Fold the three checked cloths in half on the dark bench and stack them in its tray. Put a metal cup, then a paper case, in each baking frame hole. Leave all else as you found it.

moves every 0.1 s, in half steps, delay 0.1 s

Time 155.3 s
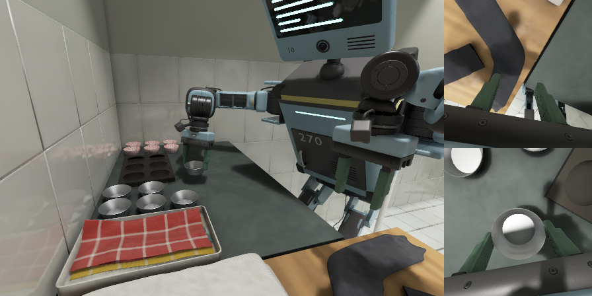C518 R477573428492598485412500548077e486519515 L567552336500600500449500586055e632515300

R431486563
R431492565500498500500
R431496565500496500500
R431496565
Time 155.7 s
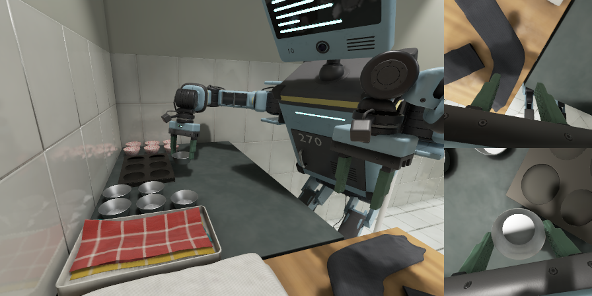C518 R462570442492598484411500546077e490520525 L567551336500600500449500586055e632515300

R431500565501498502500e516492530
R431502565502498501500e515494525
R431504565500498500500
R433508564500498500500
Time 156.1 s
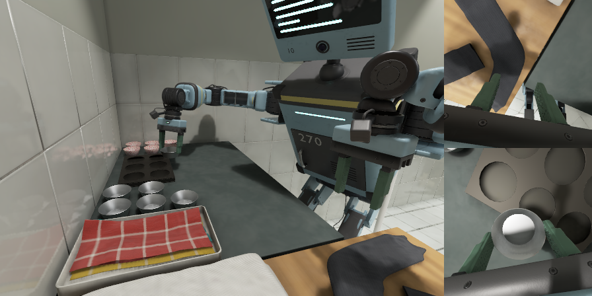C518 R447570457493598484410500545077e493520530 L567551336500600500449500586055e632515300

R438512561
R444512555501498502500
R454516543
R464518531
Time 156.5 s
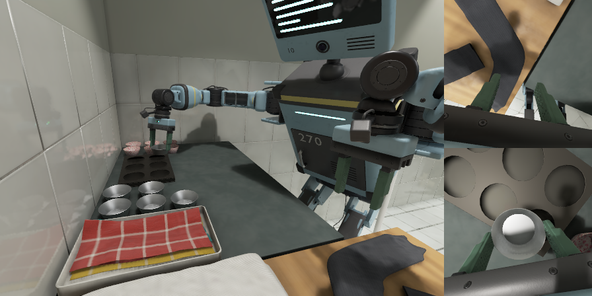C518 R435573469492598484410500543077e494521531 L567551336500600500449500586055e632515300

R478516519500500500500
R491512510
R497508503
hold
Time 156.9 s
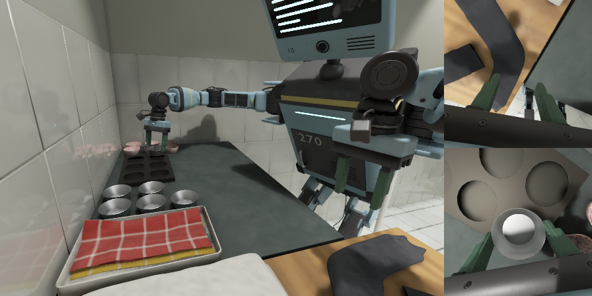C518 R431576473493598484410500543077e494522531 L567551336500600500449500586055e632515300

hold
hold
hold
R502504501
R502510501
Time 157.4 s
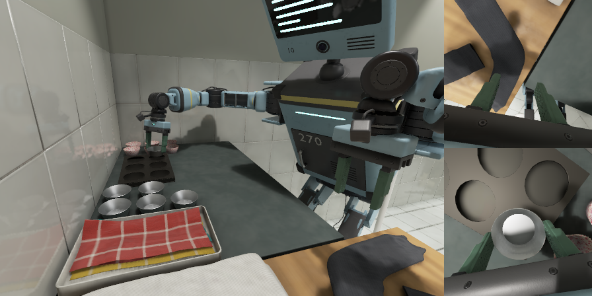C518 R431577473492598484410500543077e494522531 L567551336500600500449500586055e632515300

R504516501
R504518501
R502520501
R502520501
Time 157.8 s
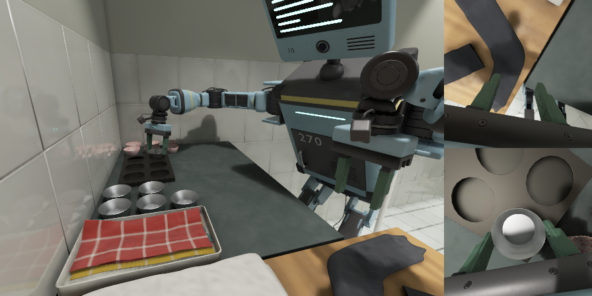C518 R431580473492598484410500543077e494523531 L567551336500600500449500586055e632515300

R500516500
R500512500
R500508500
hold
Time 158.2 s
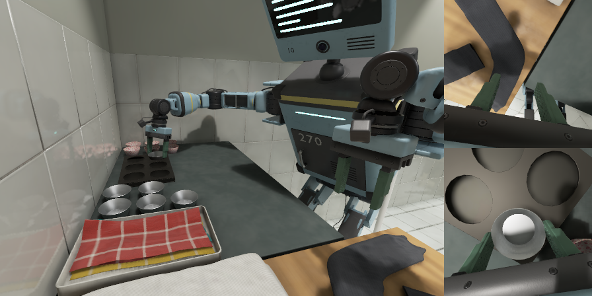C518 R431583473492598484410500543077e494523531 L567551336500600500449500586055e632515300

hold
hold
R500500500500500500522
hold
hold
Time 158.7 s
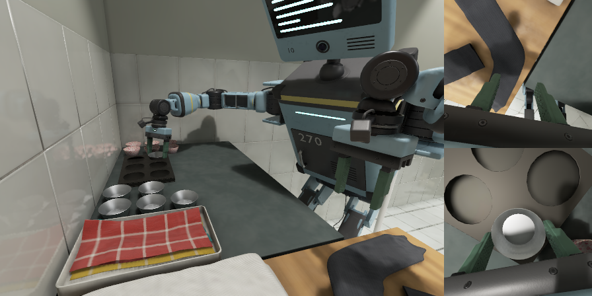C518 R431583473492598484410500543092e494523531 L567551336500600500449500586055e632515300

hold
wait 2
R500492500
R501482498
R504468493
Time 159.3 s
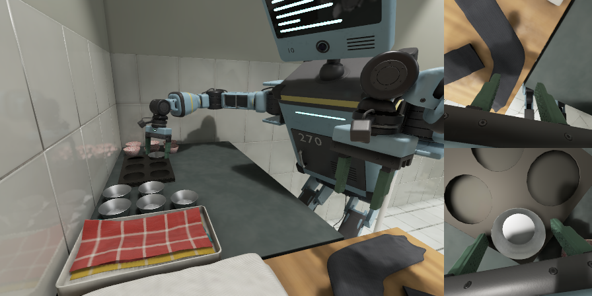C518 R431583473492598484410500543099e494523531 L567551336500600500449500586055e632515300

R511458483e497484497
R523458459e493480490
R534464433498500501504
R543474417498502501500
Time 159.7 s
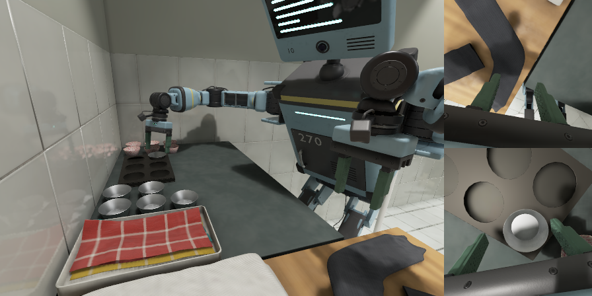C518 R435574467492598484410500543099e493520529 L567551336500600500449500586055e632515300

R547482410498502501504
R549488404498502501500
R550492402498502501500
R550496402496502501500
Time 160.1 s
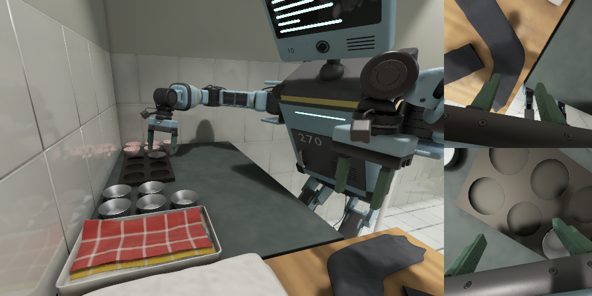C518 R445570447490598483411499545105e488520521 L567551336500600500449500586055e632515300

R550498402496502501504e477492443
R552500403
R551500404498502501500
R551504404496504501500
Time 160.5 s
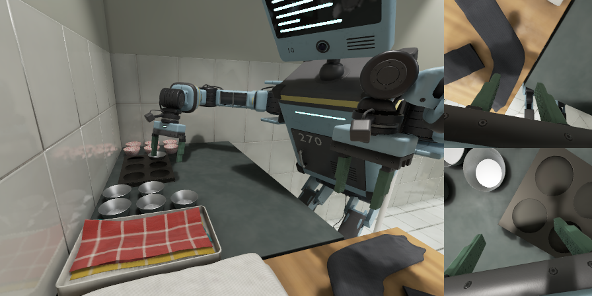C518 R456570425489598481411500546109e483519508 L567551336500600500449500586055e632514300

R549504404e485498425
R549506404498502501500e488498421
R549508404497502503500e492500421
R547512410e496504420
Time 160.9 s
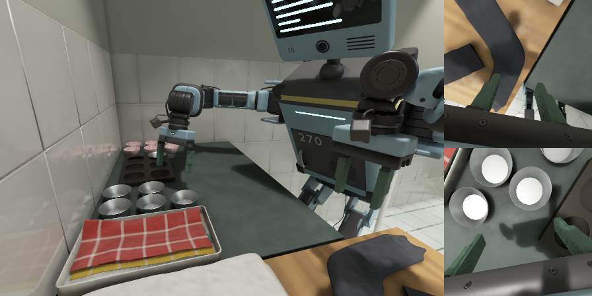C518 R466571405488597479412500548109e481519490 L567551336500600500449500586055e632515300

R542514421498500501500e501504427
R535518437e503506440
R527516452
R515516469
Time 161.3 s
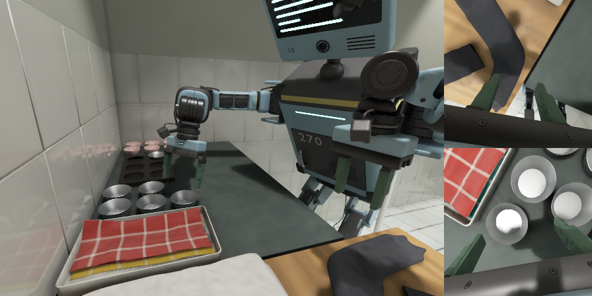C518 R475574389487597478413499548109e481520476 L567551336500600500449500586055e632514300

R506514485
R502508494
hold
hold
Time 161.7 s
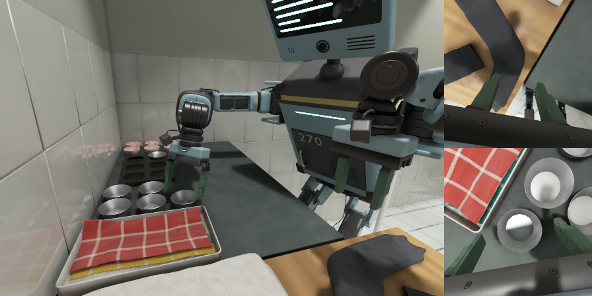C518 R476577385487597478412500548109e481521474 L567551336500600500449500586055e632514300

hold
R499502502
R500506500
R500512500
R500516500
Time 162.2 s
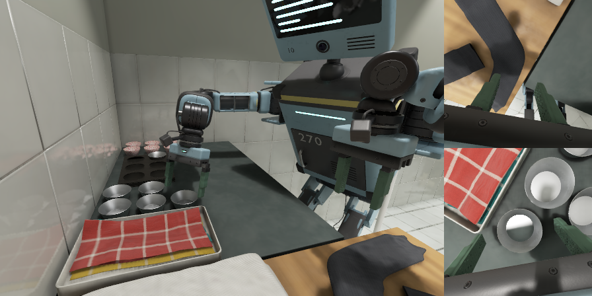C518 R476578385487597478412500548109e481522474 L567551336500600500449500586055e632514300

R500518500
R500520500
R500520500
R500518500
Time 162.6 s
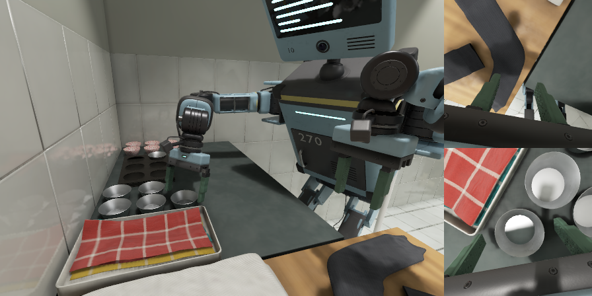C518 R476582385487597478412500548109e481524474 L567551336500600500449500586055e632514300

R500514500
R500508500
R500504500
hold
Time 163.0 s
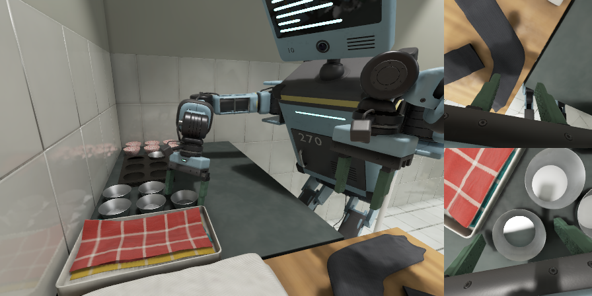C518 R476584385487597478412500548109e481525474 L567551336500600500449500586055e632514300

hold
hold
R500500500500500500496
hold
R500500500500500500496
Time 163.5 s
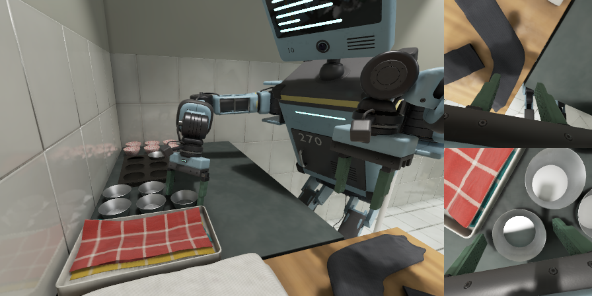C518 R476584385487597478412500548105e481525474 L567551336500600500449500586055e632514300

hold
R500500500500500500496
hold
R500500500500500500496
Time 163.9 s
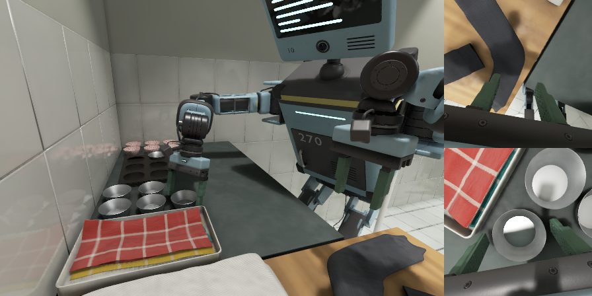C518 R476584385487597478412500548097e481525474 L567551336500600500449500586055e632514300

hold
R500500500500500500496
hold
R500500500500500500496
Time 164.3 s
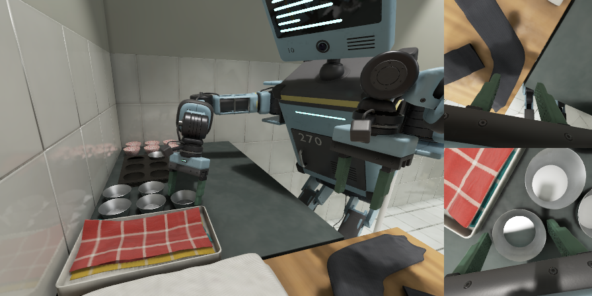C518 R476584385487597478412500548089e481525474 L567551336500600500449500586055e632514300

hold
R500500500500500500496
hold
R500500500500500500496
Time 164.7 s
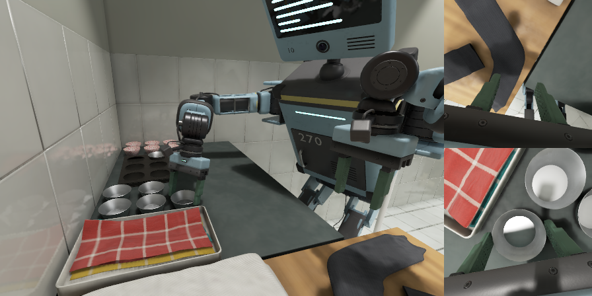C518 R476584385487597478412500548081e481525474 L567551336500600500449500586055e632514300

hold
R500500500500500500496
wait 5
R500494500
R500486500
R499472502
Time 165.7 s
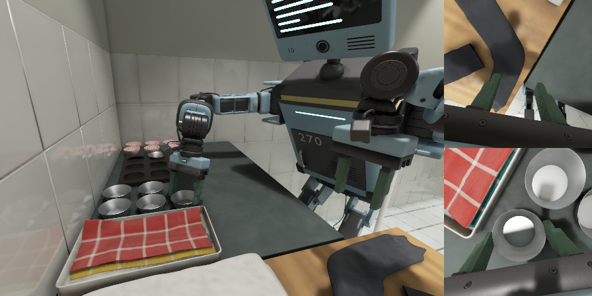C518 R476583385487597478412500548077e481525474 L567551336500600500449500586055e632514300

R496462507
R486456521e496474520
R475456536e496474536
R466464552500498500500e496482555
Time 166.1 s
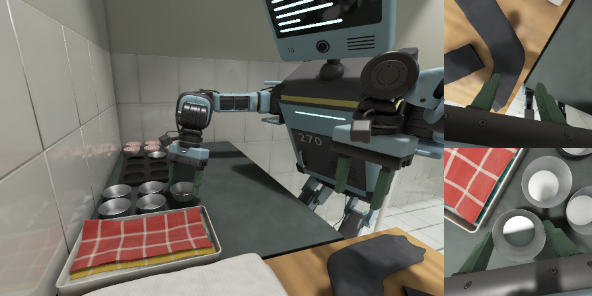C518 R474575388487597478412499548077e481520479 L567551336500600500449500586055e632515300

R459474563500496500500e498490564
R453486568501496498500e500498565
R453492568e503498561
R453496569500498500500
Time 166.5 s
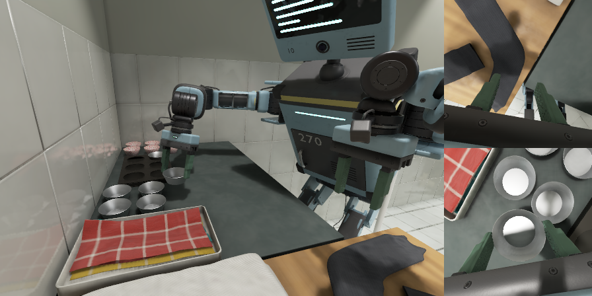C518 R466570400488597477411500546077e481519489 L567551336500600500449500586055e632515300

R453500569
R453506569500496500500
R453506568
R456510564
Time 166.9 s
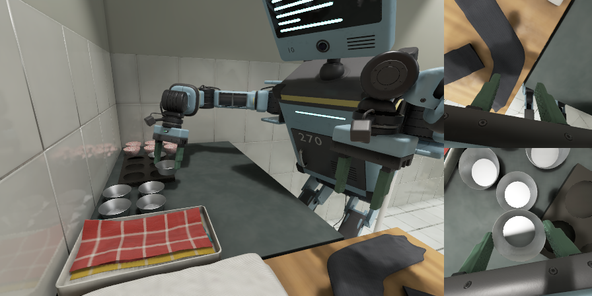C518 R455570417489597476410500544077e483520505 L567551336500600500449500586055e632514300

R460514557502498501500
R468518545e509500532
R478520533
R486516519
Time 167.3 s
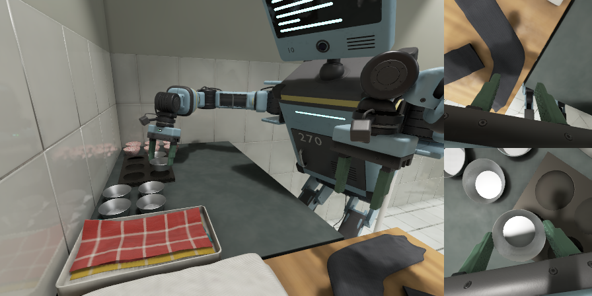C518 R447574429489597477410500543077e485521512 L567551336500600500449500586055e632515300

R493512508
hold
R500502500
hold
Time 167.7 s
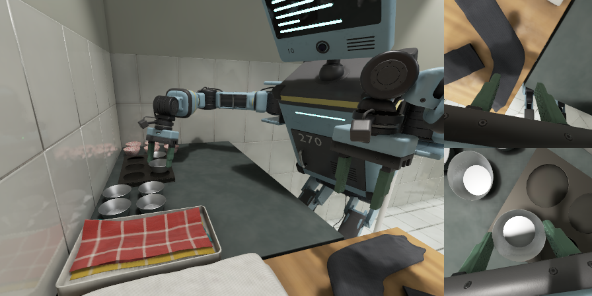C518 R446576430489597477410500543077e485522512 L567551336500600500449500586055e632515300

hold
R500502500
R500506500
R500510500
R500514500
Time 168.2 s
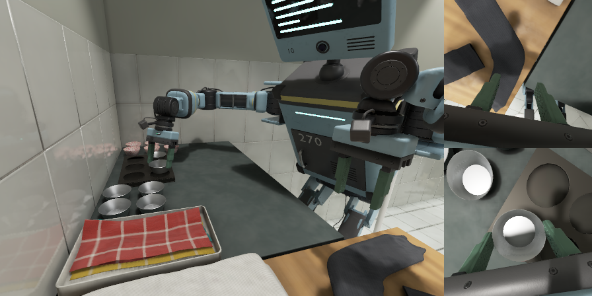C518 R446577430489597477410500543077e485522512 L567551336500600500449500586055e632515300

R500518500
R500520500
R500518500
R500516500
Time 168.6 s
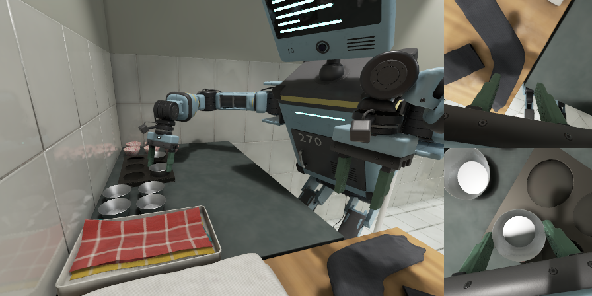C518 R446581430489597477410500543077e485524512 L567551336500600500449500586055e632515300

R500512500
R500508500
hold
hold
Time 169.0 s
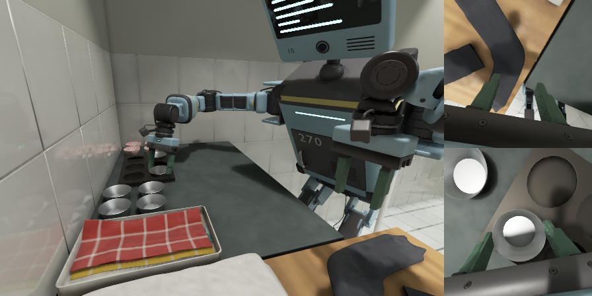C518 R446583430489597477410500543077e485524512 L567551336500600500449500586055e632515300

hold
R500500500500500500522
hold
hold
hold
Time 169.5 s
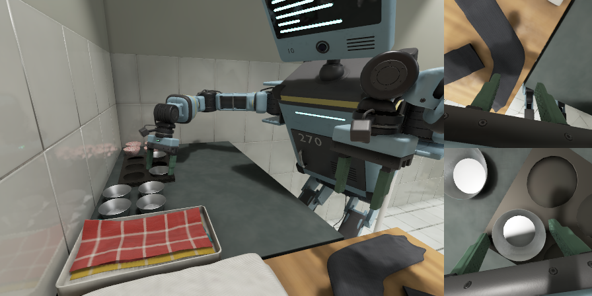C518 R446583430489597477410500543099e485524512 L567551336500600500449500586055e632515300

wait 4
R500492500
R501484498
R501470496
R501458490498502499505
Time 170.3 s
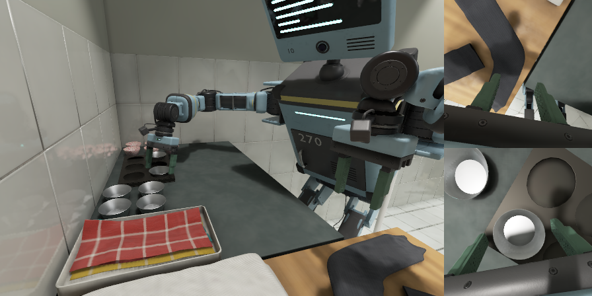C518 R446581430489597477410500543099e485523512 L567551336500600500449500586055e632515300

R502450471
R504452449500504500505e488478457
R506468424e483480430
R506486410500504500500e483490416
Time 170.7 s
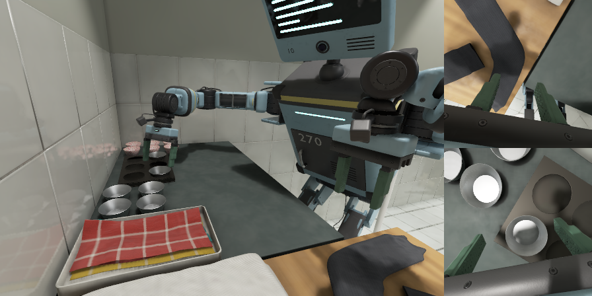C518 R447570422488596477411500545109e482519503 L567551336500600500449500586055e632514300

R508506410500506500500e488500419
R507514421
R503522438499502502500
R503526455500502500500
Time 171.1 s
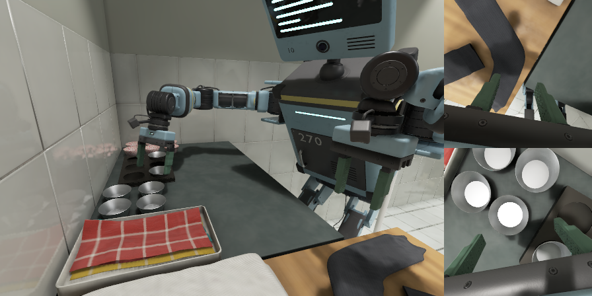C518 R448572404488597477412500548109e481520487 L567551336500600500449500586055e632514300

R503524476500502500500
R501516490
R499508498
R500504500
